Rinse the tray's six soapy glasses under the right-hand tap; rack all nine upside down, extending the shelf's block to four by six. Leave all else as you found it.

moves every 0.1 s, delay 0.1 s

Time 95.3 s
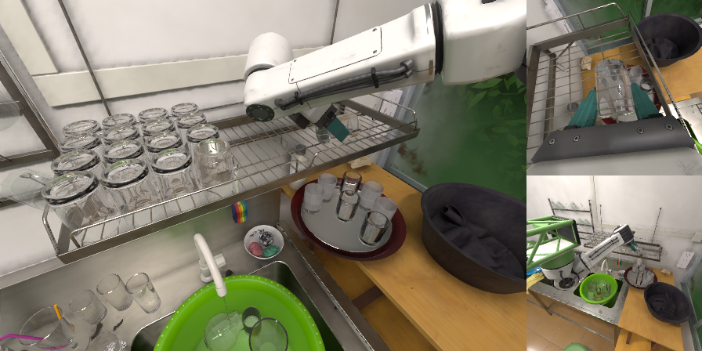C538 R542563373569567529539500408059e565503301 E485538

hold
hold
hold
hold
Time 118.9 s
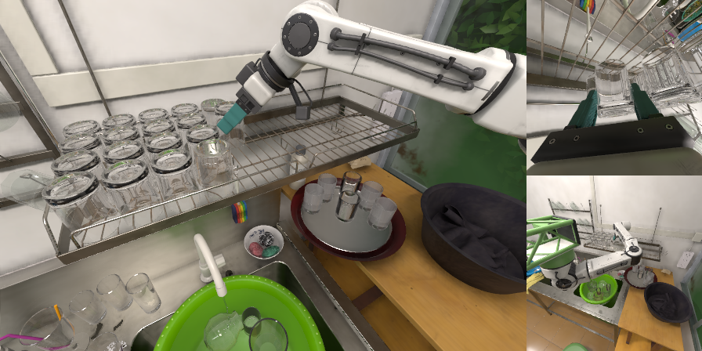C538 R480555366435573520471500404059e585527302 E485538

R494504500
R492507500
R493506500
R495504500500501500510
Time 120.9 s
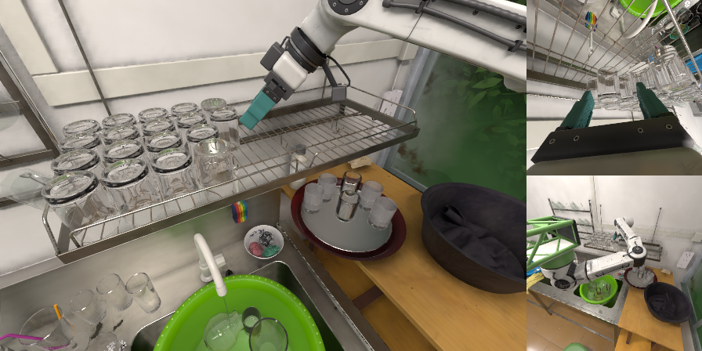C538 R496547355440579514480503402076e597521296 E485538

R547501463499486488500e526489481
R547501464499486487500e526490479
R548501465500486487500e525492479
R547504466500486487500e523492479
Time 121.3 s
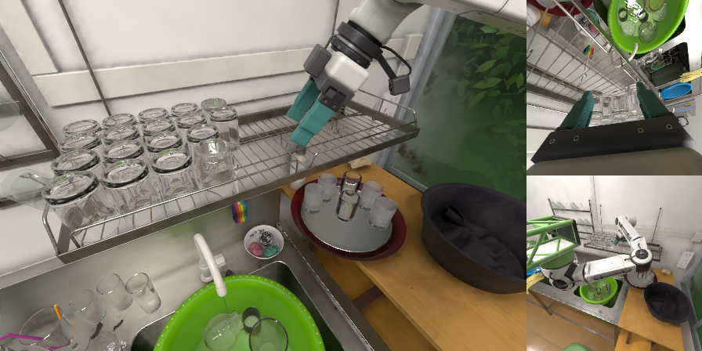C538 R515547340453588503500504400076e609517287 E485538

R545508470501486486500e520492480
R542512474502486485500e517494482
R537516480503487485500e514494484
R533521485504488485500
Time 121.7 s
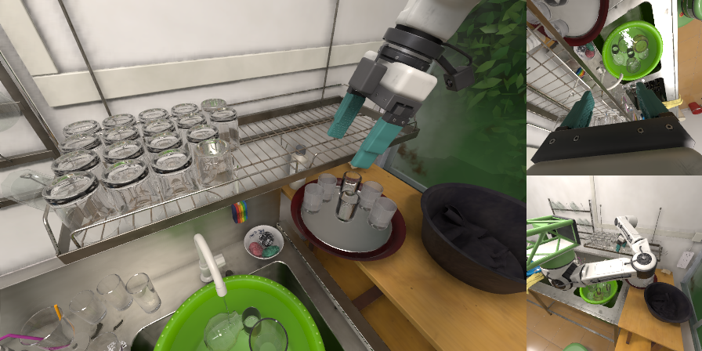C538 R534550327471596498521504402076e618515279 E485538

R528525491505489485500
R523528496507489485500
R518531501508490485500
R516533504509491486500e500504501
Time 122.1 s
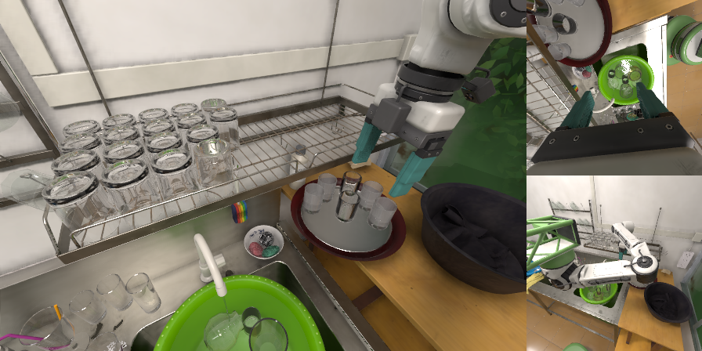C538 R546560323492600502538505408076e622515275 E485538

R514535506509491486500e498504503
R513535506509491486500
R513534506509490485500
R513534506509491485500
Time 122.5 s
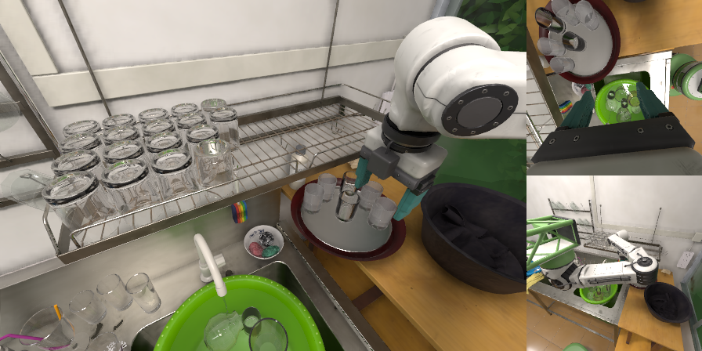C538 R553575325512598515551507414076e621517276 E485538

R512534507509491486500
R512533507510491486500
R510532508510490486500
R506531510510490486500
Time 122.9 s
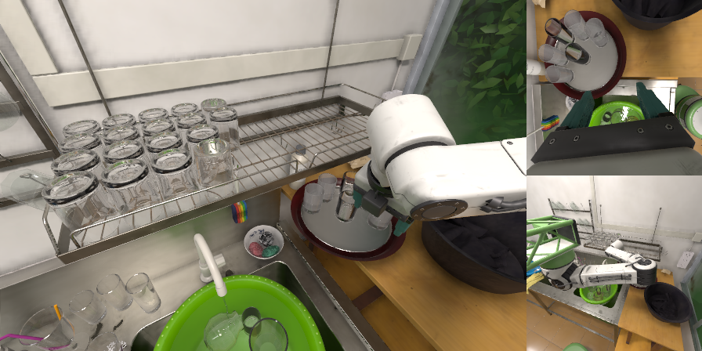C538 R558590328529591531564505423076e620522279 E485538

R499530514510490487500
R492528517511489488500
R482525520511488490500
R475522524511487491500e469514524
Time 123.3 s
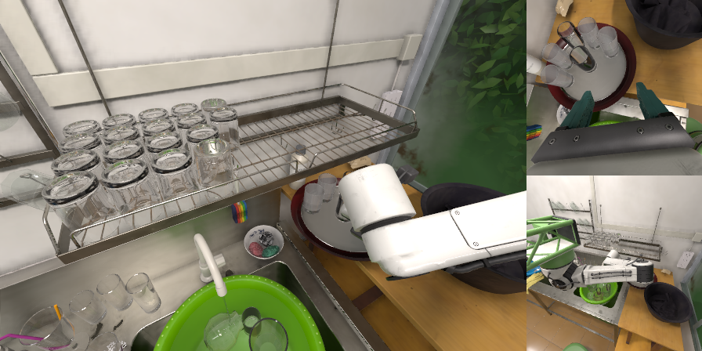C538 R558603334539578548576502435076e614529285 E485538

R467520527511487491500
R461517530512487492500
R458516532512487493500
R460517535511487494500
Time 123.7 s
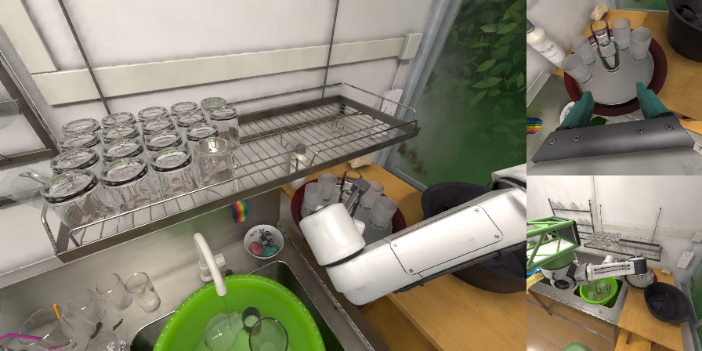C538 R545611345538563567587501450076e599536296 E485538

R471519540509489495500e473523510
R485521543507492497500e487536501
R499520539505496498500e499536495
R506515530e504530493
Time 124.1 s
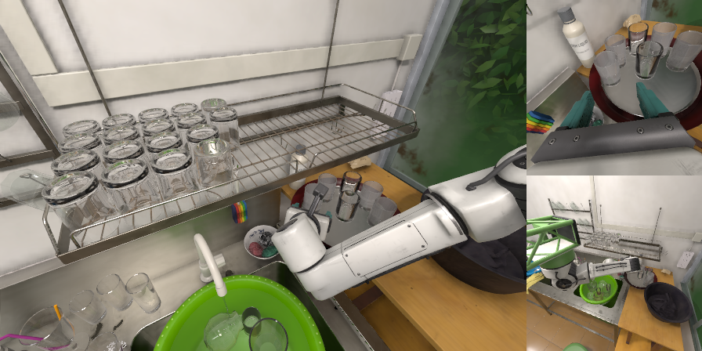C538 R533620362531551580593500464076e586547301 E485538

R507507517e506517494
R504502506
hold
hold
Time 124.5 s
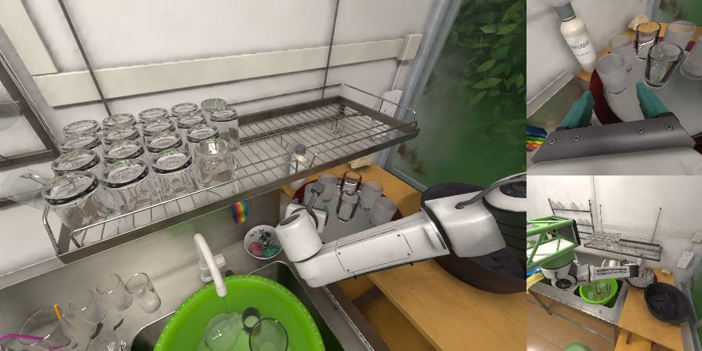C538 R534624370531549582594500465076e587555299 E485538

hold
R504502510
R508505521
R510507526e501509497
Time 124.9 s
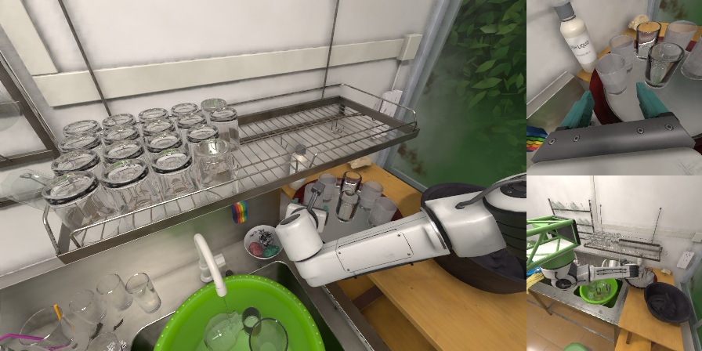C538 R535624371530549582594500465076e588555299 E485538

R509509524e501516495
R508509519e500513496
R506508515
R505506513
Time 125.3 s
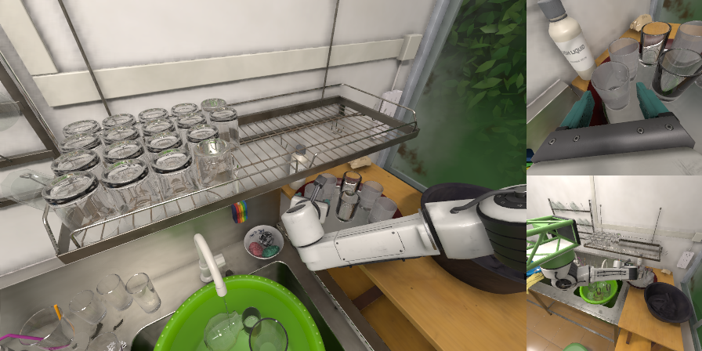C538 R539628381531549582594500465076e587560298 E485538

R504506511
R503504506
R501501502
hold
